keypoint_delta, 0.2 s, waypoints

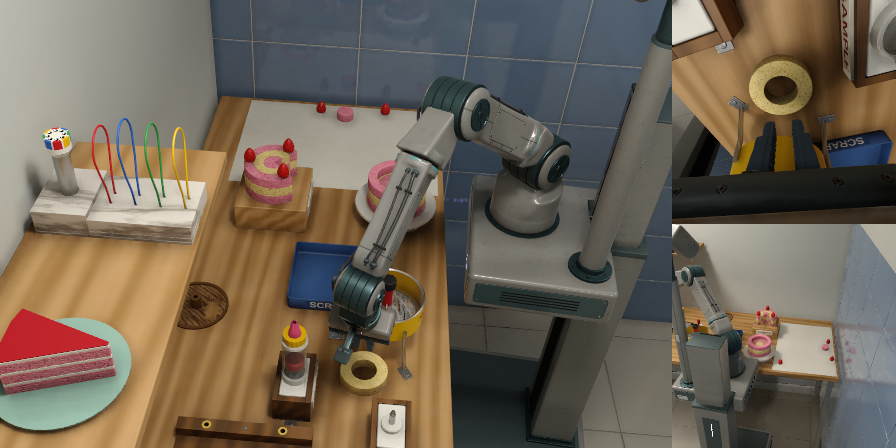R 89 1138 958, 10 95 31, -96 1 28, 16. Base. Camera 2095, 2 66 75, 100 -3 0

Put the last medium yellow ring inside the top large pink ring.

R495550498507499498509498505 B500500500
